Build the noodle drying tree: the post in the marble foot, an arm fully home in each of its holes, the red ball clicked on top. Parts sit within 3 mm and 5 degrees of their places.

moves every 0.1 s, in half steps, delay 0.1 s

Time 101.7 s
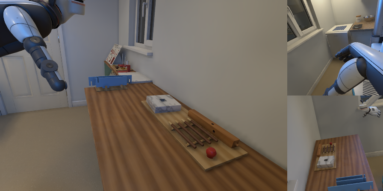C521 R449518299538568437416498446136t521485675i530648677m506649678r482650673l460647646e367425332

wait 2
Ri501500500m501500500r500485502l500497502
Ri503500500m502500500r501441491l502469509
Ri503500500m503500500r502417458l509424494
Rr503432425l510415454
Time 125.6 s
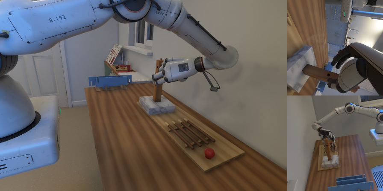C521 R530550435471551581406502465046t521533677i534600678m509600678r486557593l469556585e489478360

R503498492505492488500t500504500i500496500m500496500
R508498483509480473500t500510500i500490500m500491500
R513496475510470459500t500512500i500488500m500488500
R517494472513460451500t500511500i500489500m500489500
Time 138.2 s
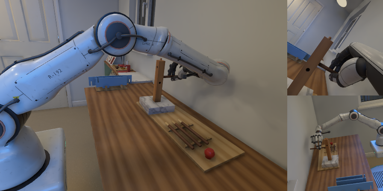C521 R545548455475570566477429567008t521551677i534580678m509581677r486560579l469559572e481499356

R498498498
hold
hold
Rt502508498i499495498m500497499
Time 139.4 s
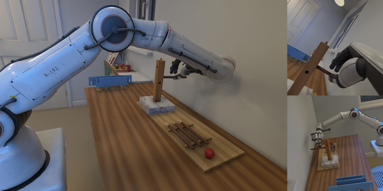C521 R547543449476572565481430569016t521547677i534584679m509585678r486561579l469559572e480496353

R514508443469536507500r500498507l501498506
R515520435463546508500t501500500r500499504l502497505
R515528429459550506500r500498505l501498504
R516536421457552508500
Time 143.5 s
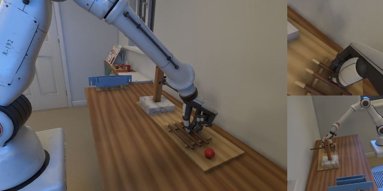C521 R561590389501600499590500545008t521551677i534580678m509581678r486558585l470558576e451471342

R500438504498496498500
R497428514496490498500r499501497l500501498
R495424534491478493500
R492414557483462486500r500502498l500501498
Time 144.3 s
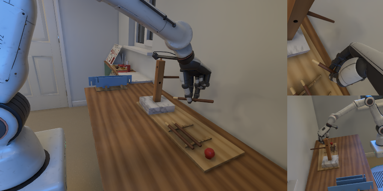C521 R558554410525595483557500582008t521551677i534580678m509581678r486560580l469560572e439466343

R481414589474440475500
R481420591472440475500
R479428588470440475500
R477436588471440473500
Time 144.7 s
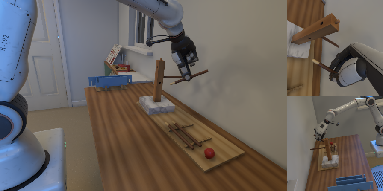C521 R556538427549585479521511597008t521551677i534580678m509581678r486560580l469560572e438467347

R477448590471442473500
R475460592468442475500
R473472590466444476500
R469484587466444476500
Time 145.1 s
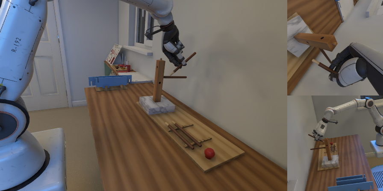C521 R552526448572568488483536592008t521551677i534580678m509581678r486560580l469560572e440469354

R461498584464444478500
R455508582462444480500
R448516579460444482500
R438526574459444486500
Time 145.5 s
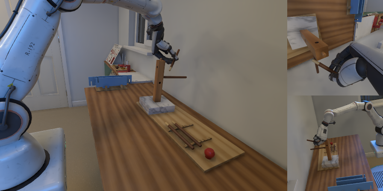C521 R543526468585553504457564563008t521551677i534580678m509581678r486560580l469560572e442474365

R429532565457446490500t502511497r500501499
R420538554455446491500
R412540539454450495500
R409540521456456500500
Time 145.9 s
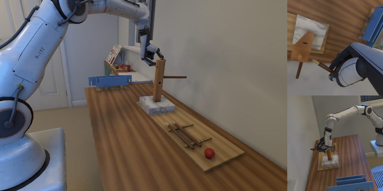C521 R527534483583550523446582516008t521551677i534580678m509581678r486561579l469560572e441480377

R424532500464466502500
R450520481476478504500
R481508466485490505500
R502502458
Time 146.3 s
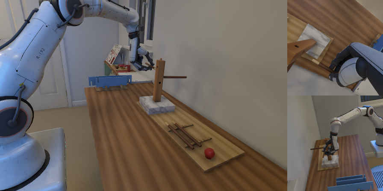C521 R512541483577557529446582483008t521551677i534580678m509581678r486561579l469560572e437482381

R510500465
R504498480
hold
hold
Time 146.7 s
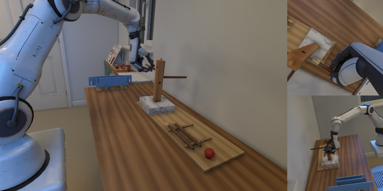C521 R513541478576558528445581482008t521551677i534580678m509581678r486561579l469560572e436479377

hold
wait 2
R503496494
hold
hold
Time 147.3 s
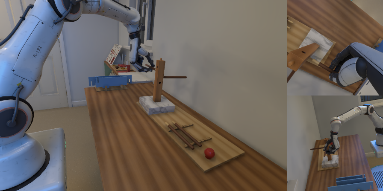C521 R513541478576558528445581482008t521551677i534580678m509581678r486561579l469560572e436479377

R498498498
hold
R498498496
R501498488
R502496482502502500500
R501494486
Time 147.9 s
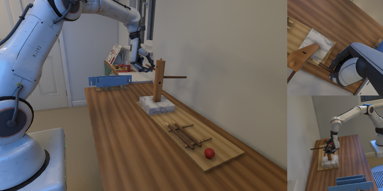C521 R514541477576558528445581482008t521551677i534580678m509581678r486561579l469560572e436479377

hold
hold
hold
hold
R501498494
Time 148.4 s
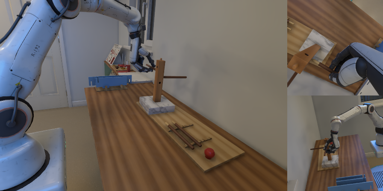C521 R514541475576558528444581483008t521551677i534580678m509581678r486561579l469560572e436478375

R503498492
R503498488
R501498486
R501496490t503511497m499495498
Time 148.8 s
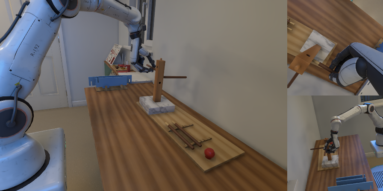C521 R515541474576558528444581483008t521551677i534580679m509581678r486561579l469560572e436477375

hold
hold
hold
R501498488
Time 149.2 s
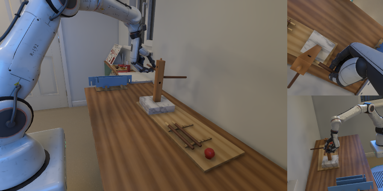C521 R515541473576558528444581483008t522551677i534580679m508581678r486561579l469560572e436477374

R504498482
R504498478
R504498478
R506496483
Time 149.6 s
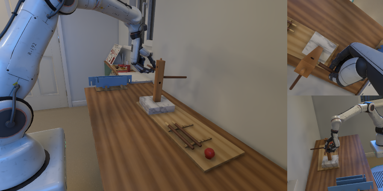C521 R516541470576558528444581483008t522551677i534580679m508581678r486561579l469560572e435475372

R503498486498500500500
R499500490496498500500
R497500494496496500500
hold
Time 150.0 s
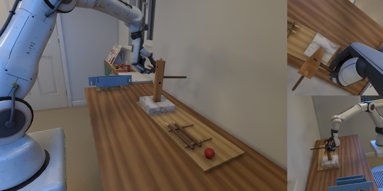C521 R516541468576558528445581481008t522551677i534580679m508581678r486561579l469560572e435474370

hold
Rt501508498i499496499m500497499
R498500498t500503499i500499499m500499499
Rt500499500i500501500m500501500
R496494496t500499500i500501500m500501500
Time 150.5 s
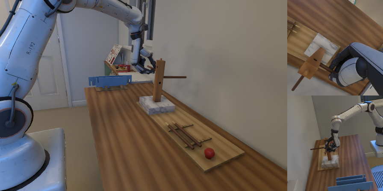C521 R516542468576559528445581480010t521550677i534581678m509581678r486561579l469560572e435475370

R483482490t500498500i500502500m500502500
R465470484502500500500t501498500i500503500m500502500
R456460475506508501500t501497500i500503500m500503500
R455458465512520505500t500499500i500503500m500502500r500498506l501498505
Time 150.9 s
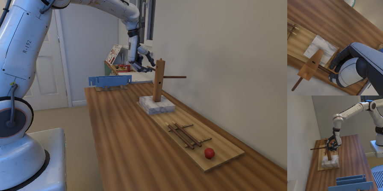C521 R511537466576558528445581481015t522548677i534583679m509584678r486561579l469560572e433472368

R465458452523536510500r500498505l500498504
R476460439531550515500t499501499r500497510l501497508
R493468433532558517500l500499504
R505476430534562518500i499500500r500500505
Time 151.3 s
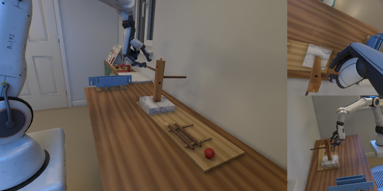C521 R505529454578560515438577515017t521547677i534585678m509585678r486557588l469556579e427466356

R515482429532562517500r500500503l500500502
R521488428532562517500r500500503
R531498429531562515500l501500502
R540504428531562513500r500500502l501500502
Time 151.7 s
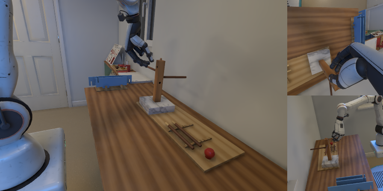C521 R508527438572570495447559561017t521547676i533585678m509585678r486557593l469556581e422463343

R546512428529562513500l500500502
R552520427529564513500l500500502
R557530429527564513500l500499502
R559538432527564513500l501499501
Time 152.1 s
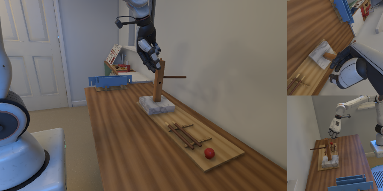C521 R519531421557580480480537591017t521547676i533585678m509585678r486557594l469556584e419461335

R561548434527564513500
R561554436525564513500
R561562438525564515500
R558568440527564515500
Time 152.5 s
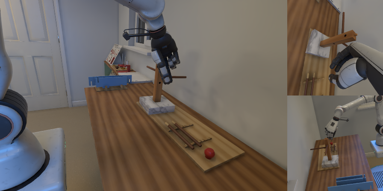C521 R531543407534590474524518595017t521547676i533585678m509585678r486557594l470555584e420462334

R558570442527562513500
R556574443527562513500
R554580441527562513500
R554582441527562511500
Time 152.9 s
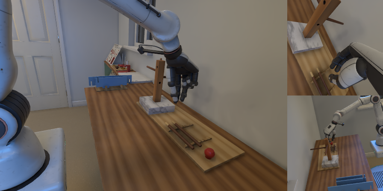C521 R543559395511598484565505575017t521547676i533585678m509585678r486557594l470555584e427463336

R546582446523556510500
R537578456519544508500
R521568472510526503500
R505550490502508498500
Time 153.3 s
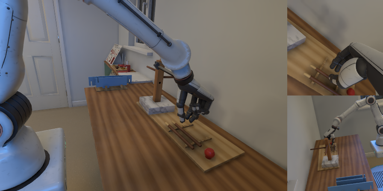C521 R552577385498600500589502546017t521547676i533585678m509585678r486557594l470555584e438465337

R498528500
hold
R498498500498500498500
hold
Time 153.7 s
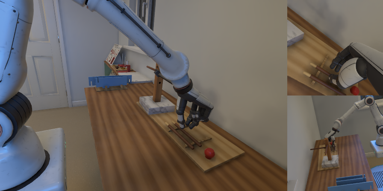C521 R552582385499600500590501544017t521547676i533585678m509585678r486557594l470555584e441466338

hold
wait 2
R498498500
R498500502
hold
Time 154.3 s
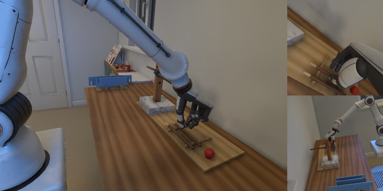C521 R552582385499600500590501544017t521547676i533585678m509585678r486557594l470555584e440466338

hold
hold
R498516496
R498534496500500498500
R498538496
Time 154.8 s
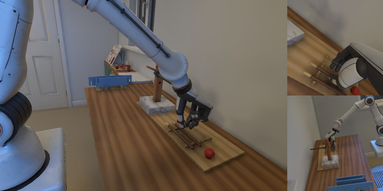C521 R552583385499600500590501544017t521547676i533585678m509585678r486557594l470555584e441466338

R498530498502500498500
R498514498
R498504498
hold
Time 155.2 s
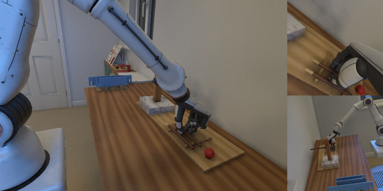C521 R552590385500600500590499544017t521547676i533585678m509585678r486557594l470555584e444467339

hold
Rt500504500i500494499m500495500
hold
Rt500504500i500494500m500495500
Rt500501500i500501500m500499500
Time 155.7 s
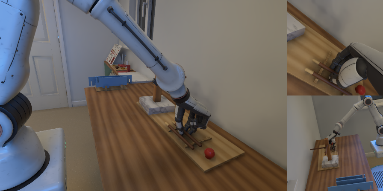C521 R552590385500600500590499544011t521549677i534581678m509582678r486557594l470555584e444467339

Rt501504499i500499499m500498499r500500498l500500499
Rt501508497i499497498m500497498r500500496l501500496
Rt501509497r500500496
Ri499496499m500496498r500500496l501501496
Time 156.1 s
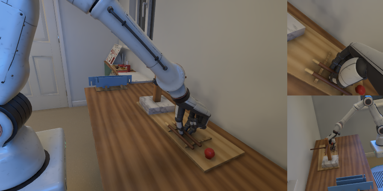C521 R552590385500600500590499544009t521550676i534581678m509581678r486557592l470555583e444467339

Rr499500496l501501496
Rr499500496
Rr500501496l500501497
R498486500r500501496l500501497
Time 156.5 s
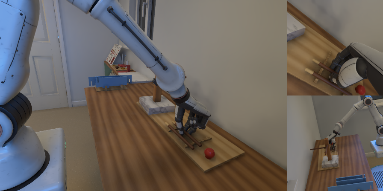C521 R552590385500600500590499544009t521551676i533581678m509581678r486557587l470556578e444467339

R498464500
R498448502r500501496l500501497
R497442506
R490440519500502496500
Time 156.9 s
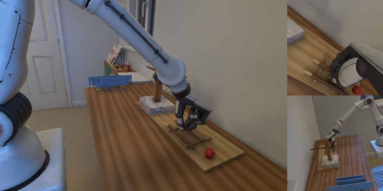C521 R552584385501600501590499544009t521551676i533581678m509581678r486558582l470558574e441466338

R478436542501504492500r499502499l500501499
R468432561503504492500
R464428573503504494500
R462430577502506496500r500502499
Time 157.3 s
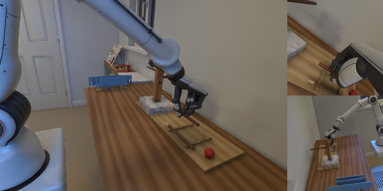C521 R547568396506600502591494542009t521551676i533581678m509581678r486560580l469559572e429463337

R460434578502508496500
R464448573500508496500
R471464563
R477482550500502500500
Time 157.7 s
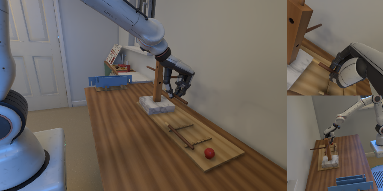C521 R540556411510600502592490537009t521551676i533581678m509581678r486561579l469559572e424462337

R482492540
R489498527
R495500512
hold
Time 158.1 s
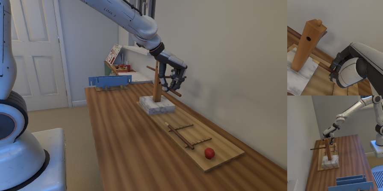C521 R536554420510600502593490536009t521551676i533581678m509581678r486561579l469559572e425462339

hold
hold
hold
hold
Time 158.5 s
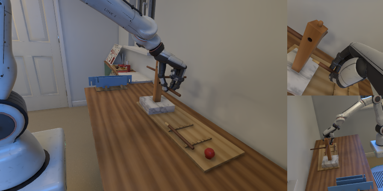C521 R536554420509600502593490536009t521551676i533581678m509581678r486561579l469559572e425462339

R500498496
hold
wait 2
R495498506504500500500
R493498513506500503500
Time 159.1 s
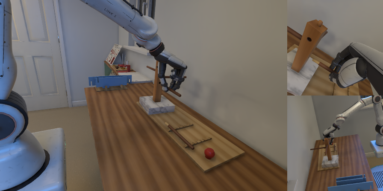C521 R536554420509600502593490536009t521551676i533581678m509581678r486561579l469559572e425462339

R493498513
R495498512
R495498512
R495498510
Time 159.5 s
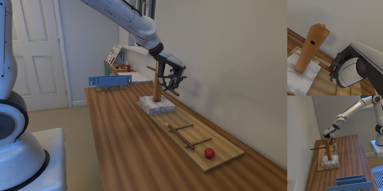C521 R534554424508600505593491536009t521551676i533581678m509581678r486561579l469559572e425463340

hold
hold
hold
R495500506502500500500
R495500512
